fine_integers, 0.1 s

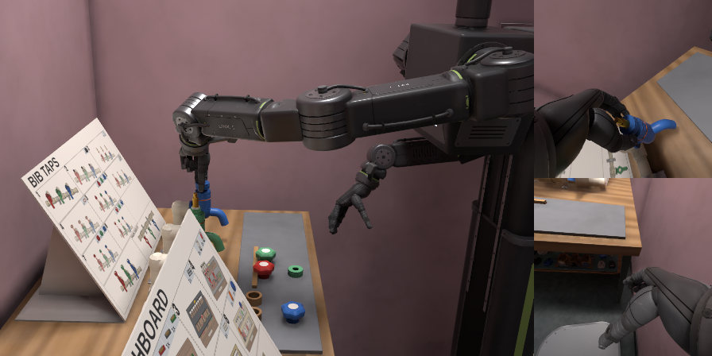R 207 -198 -25, -3 54 -84, 84 -44 -31, 81, tips 13 -10 103, 18 89 104, 3 90 105, -11 90 102, -24 88 86. L 588 -90 140, 1 2 -100, -3 100 2, 29, tips 13 -17 105, 20 -60 106, 5 -58 106, -7 -34 48, -18 -34 44. Camera 573 1099 570, -11 -94 -33, -99 10 3
20715,-19831,-2475,-22846,-12557,-3343,8060,1256,-1038,10328,1774,8900,10427,331,8963,10528,-1054,8991,10217,-2367,8785,8576,58784,-8972,14048,-436,31343,314,2891,1289,-1733,10461,2041,-5979,10575,483,-5789,10569,-745,-3384,4828,-1836,-3405,4386

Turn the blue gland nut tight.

20720,-19795,-2464,-22859,-12561,-3336,8060,1252,-1034,10330,1776,8898,10428,330,8961,10529,-1056,8989,10218,-2368,8783,8577,58594,-8936,14067,-8032,30417,80,3526,1305,-1372,10456,2037,-6303,10569,483,-6106,10562,-795,-3432,4864,-1804,-3443,4435
